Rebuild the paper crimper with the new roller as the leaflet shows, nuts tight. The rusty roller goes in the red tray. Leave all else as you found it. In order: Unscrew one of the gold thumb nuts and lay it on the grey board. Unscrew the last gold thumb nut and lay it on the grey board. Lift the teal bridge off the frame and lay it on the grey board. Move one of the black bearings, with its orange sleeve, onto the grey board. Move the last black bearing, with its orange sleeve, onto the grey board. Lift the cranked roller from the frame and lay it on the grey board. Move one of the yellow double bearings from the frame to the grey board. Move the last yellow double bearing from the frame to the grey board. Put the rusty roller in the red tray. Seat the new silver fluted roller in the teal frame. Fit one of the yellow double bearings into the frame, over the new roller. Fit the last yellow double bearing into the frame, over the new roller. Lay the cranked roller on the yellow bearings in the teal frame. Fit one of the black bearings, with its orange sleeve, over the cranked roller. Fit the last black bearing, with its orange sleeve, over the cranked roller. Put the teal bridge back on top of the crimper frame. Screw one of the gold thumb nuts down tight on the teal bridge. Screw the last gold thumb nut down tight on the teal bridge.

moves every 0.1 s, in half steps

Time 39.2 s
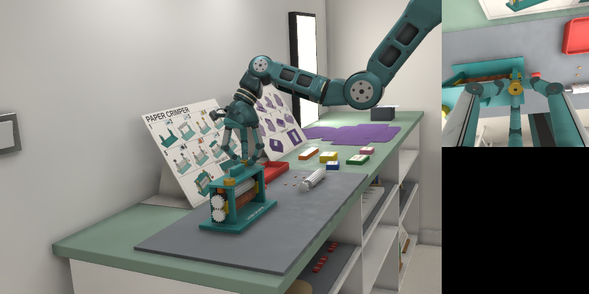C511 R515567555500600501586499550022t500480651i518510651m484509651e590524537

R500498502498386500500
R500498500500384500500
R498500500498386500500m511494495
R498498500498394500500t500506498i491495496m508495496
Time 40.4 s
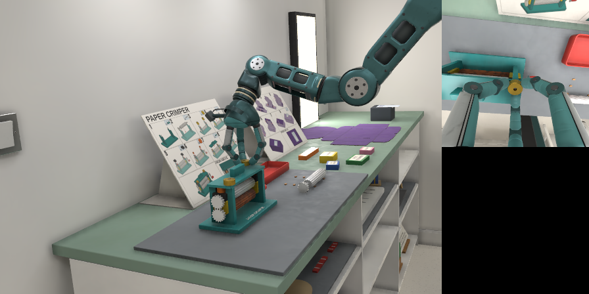C511 R515567555501600500586499551026t500478651i518511651m482510652e588522539

R500502500500616500500
R500502498502608502500t500498501i500500501m499501501
R498500498502568502500t500500501i499499500m501499500
R498498500500516500500t500505498i494496497m507496497
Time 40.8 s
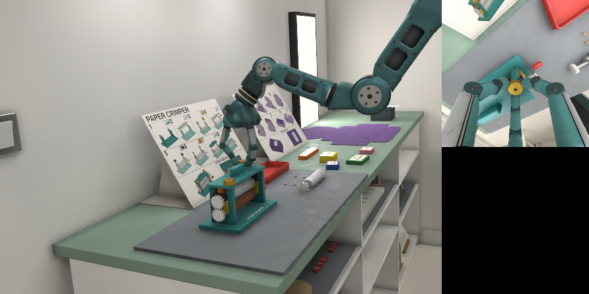C511 R515567555499600500600501493027t500478652i519511652m482511652e593527533

R500500500500458498500t500509496i488493494m512493494
R500500500500414498500t500509496m512493494
R500500500500390500500t500506497i490495495m510494495
R500500502498386500500t500507497i489494495m511494495
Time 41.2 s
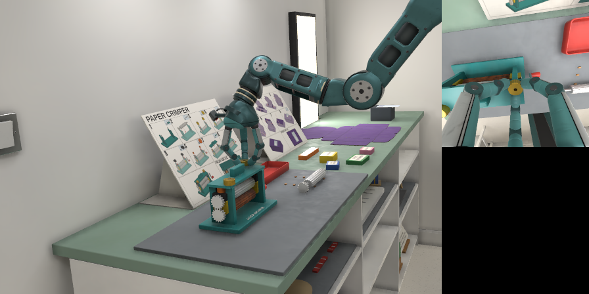C511 R515567555500600501586499551023t500480651i517510651m483510651e590524537

R500498500498386500500
R500498500498386500500i490494495
R500500500498386500500
R498500500498394500500t500505498i492495496m508495496
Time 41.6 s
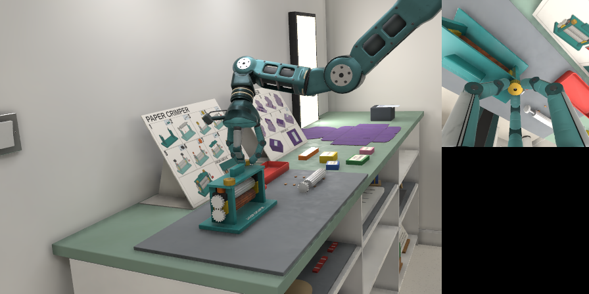C511 R515567555500600500523500597023t500480651i517510651m484510651e580514543

R500498500498428500500t500502499i497499499m503498499
R500498500500478500500t500499500i501500500m499500500
R500500500500538500500
R500500500500586500500
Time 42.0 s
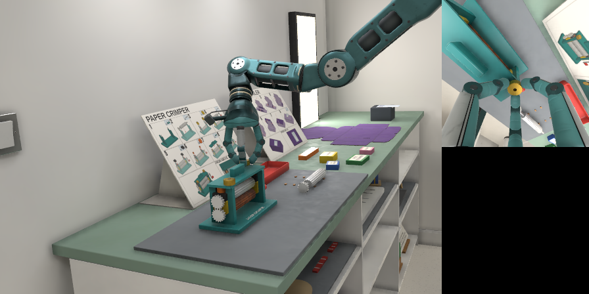C511 R515567555500600500521500598026t500478651i518510651m481511652e577510545

R502500500500612500500
R500500498500616500500
R500500498500616500500
R500500498500616500500
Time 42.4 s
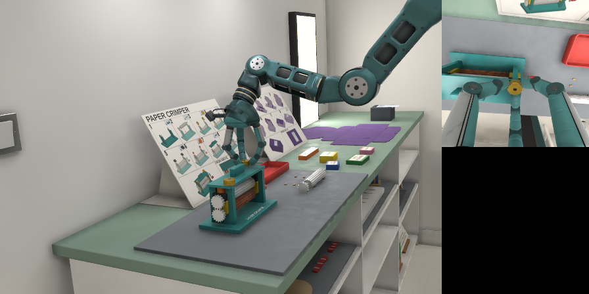C511 R515566555501600500586500551026t500478651i518510651m482511652e588522539

R500502498502614500500
R500502498502606500500
R498500500502570502500
R498498500
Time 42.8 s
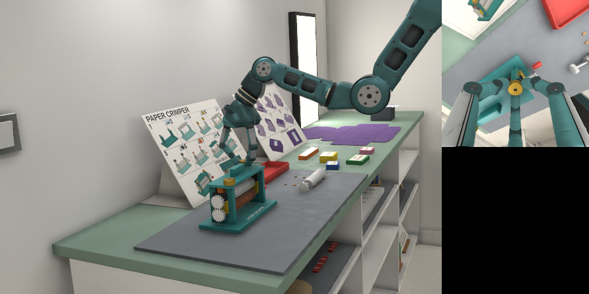C511 R515567555500600500600500492026t500478651i518511651m482511652e592527533

Rt500501500m502499499
hold
Rt500499502i502501501m499501501
Rt500499501i499500500m501500500
R500500500500490500500t500503499i494497498m506497498
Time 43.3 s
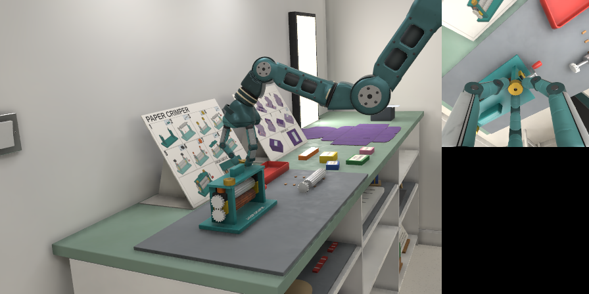C511 R515566555500600500600500492027t500478652i519511652m481511652e593527532

R500500500500454498500t500509496i488493494m512493494
R502500500498414498500t500510496i487492494m513492494
R500500500498392500500t500505498i492495496m508496496
R500500502498386502500t500506498i490494496m508495496
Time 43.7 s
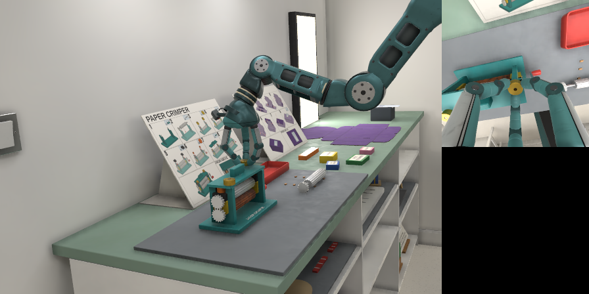C511 R515567555501600500595499532022t500480651i517510651m484509651e590524537

R500500502500386500500t500506497i489494495m510494495
R500500500500386500500t500508497i488493495m512493495
R500500500498386500500i488493494
R500500500498392500500t500506498i491495496m509495496
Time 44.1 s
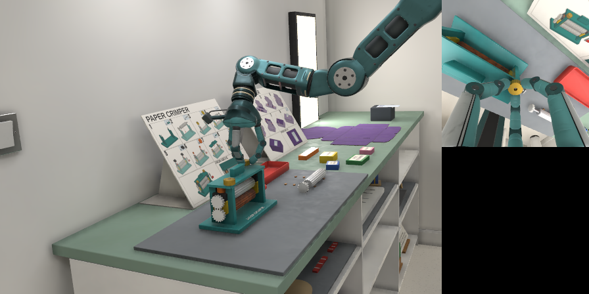C511 R515567555500600501532499595022t500481651i517510651m484509651e580514543

R498500500498430500500t500502499i497498498m503498498
R498500500500478500500t500499500i501500500m499500500
R500500500500540498500t500498500m499501500
R500500500500586498500
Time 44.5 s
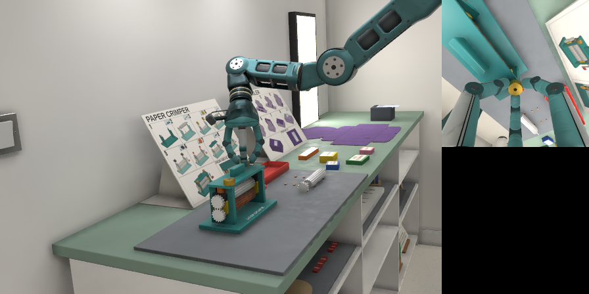C511 R515567555500600500513500599026t500479652i518511652m482510652e577510545

R500500500500610500500
R500500500500616502500
R500500498500616502500
R500500498500616500500t500501499m501499499
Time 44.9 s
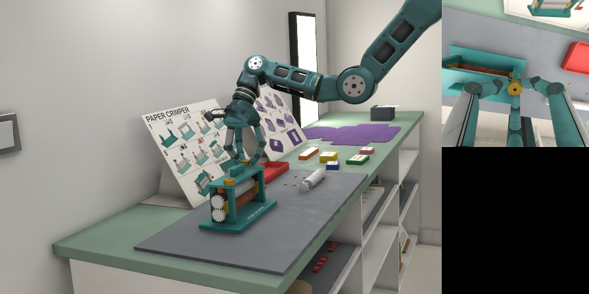C511 R515567555500600500580500560027t500478652i519511652m482511652e588522539

R500500498502614500500
R498500498502606500500t500498501i499500501m499501501
R498500498500568502500t500500501i498499500m502499500
R500500500500518500500t500504499i493496497m507496497
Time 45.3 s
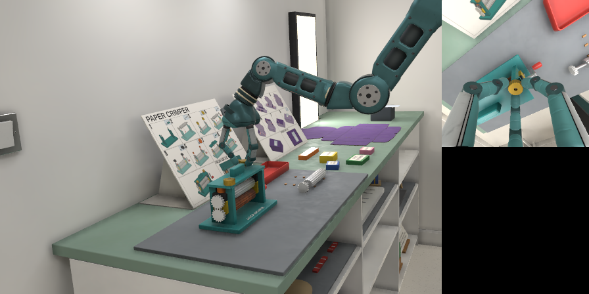C511 R515566555500600500600500494028t500477652i519511652m481511652e592526533

R502502500500458498500t500509496i488493494m513493494
R502500500500414498500t500509496i488493494m512493494
R500500500500390500500t500506498i491495496m509495496
R500500500500386502500t500507497i490494495m510495495
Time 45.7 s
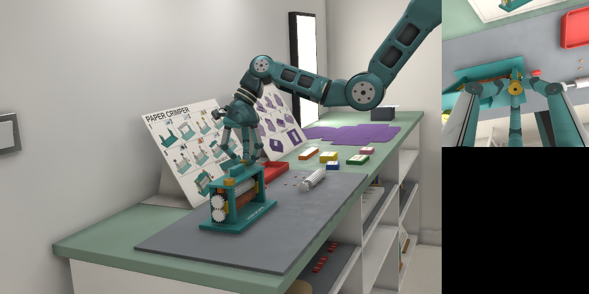C511 R515567555501600501591499541023t500480651i517510651m484509651e590524537

R500500500498386502500m510494495
R500500500498386500500
R498500502498386498500i489494494
R498500500498392500500t500505498i492495496m508496496
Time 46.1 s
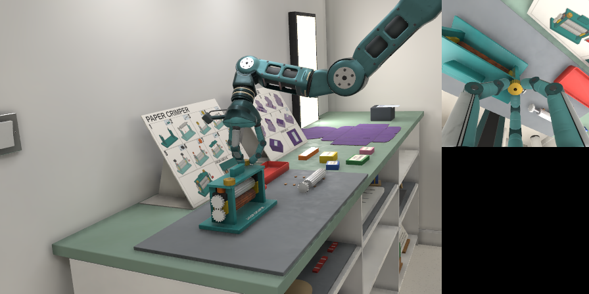C511 R515567555500600501533499595022t500480651i517510651m484509651e580514543

R500498500498430500500t500502499i497498499m503498499
R500498500500478500500t500499500i501500500m499500500
R500500500502538500500
R500500500502586500500i501500500
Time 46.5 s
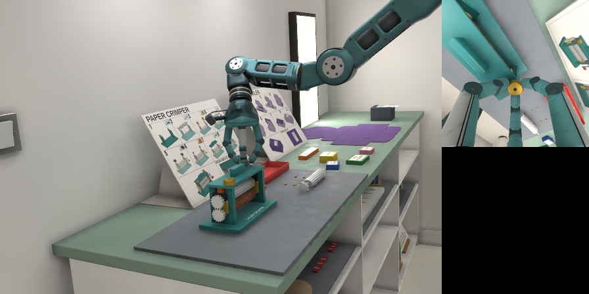C511 R515567555500600500513500599025t500478651i518510651m482510652e577510545

R500500498500610500500
R500500498500616500500
R500500498500616500500
R500500500500614502500
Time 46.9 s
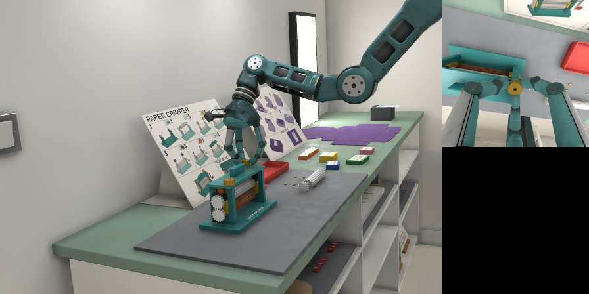C511 R515566555501600500580499560026t500478651i518511652m482510651e588522539

R500500498500614502500
R500500498502606500500t500497501i499500501m498501501
R498500500502568500500t500501500i498499499m502499499
R498500500500518502500t500505499i493496497m507496497
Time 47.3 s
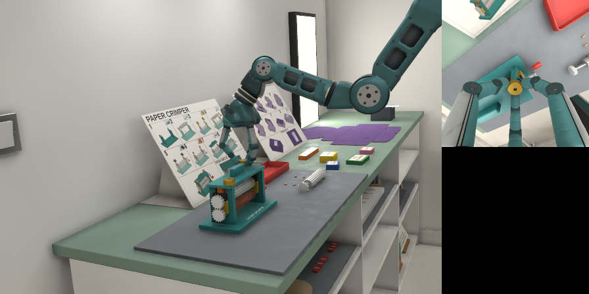C511 R515566555500600500600500498027t500477652i519511652m481511652e592526533

R500502498500458500500t500510496i487493493m513493494
R502500500500414498500
R500500500500390500500t500503498i492495496m507496497
R500500500498386500500t500504499i491495496m508496497
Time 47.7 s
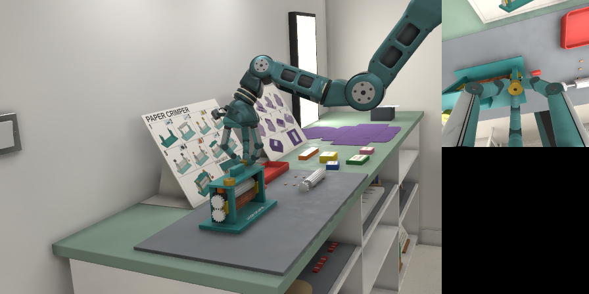C511 R515567555500600501591499542023t500480651i517510651m483510651e590524537

R500498500498386500500t500505498i490494495m509495496
R500500500498386500500t500506498i488493495m511494495
R500500502498386500500i488493494
R500500500498394500500t500505498i491495496m508495496
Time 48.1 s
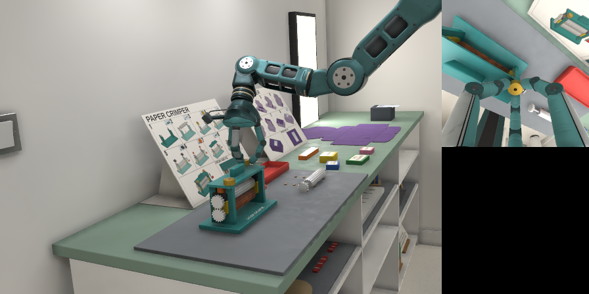C511 R515567555500600500532500595023t500480651i517510651m483510651e580514543

R500500500500430500500t500502499i497498499m503498499
R500500500500478500500t500499500i501500500m499500500
R500500500500538500500
R500500500500586500500
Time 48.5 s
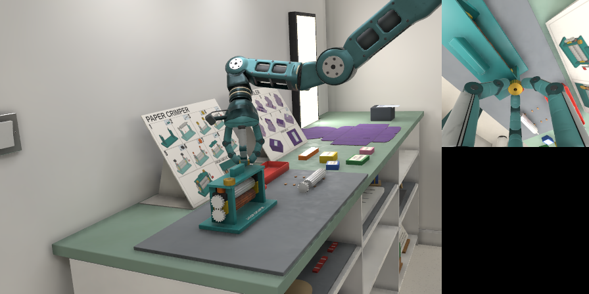C511 R515566555500600500513500599025t500479651i518511652m482510652e577510545

R500500500500610500500
R500500500500616500500
R500500498500616502500
R500500498502616502500
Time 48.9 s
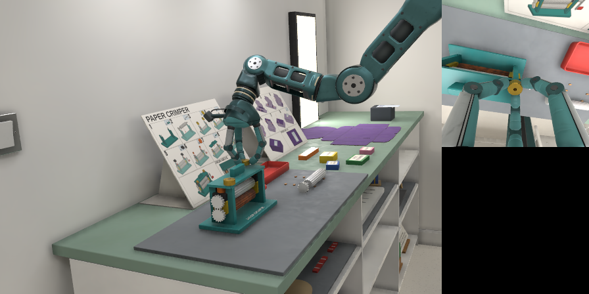C511 R515566555501600500580500560026t500478651i518511652m482510651e588522539

R500500500502616500500
R500500498500608500500
R498500498500570502500
Rt500502499
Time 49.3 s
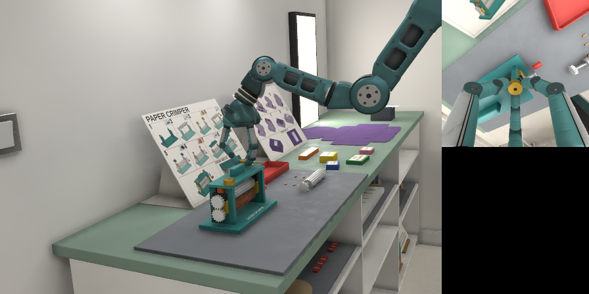C511 R515566555500600500600500494026t500479651i518511652m482510651e592527533

hold
Rt500501500
Rt500498501
Rt500502500i495497498m505497498
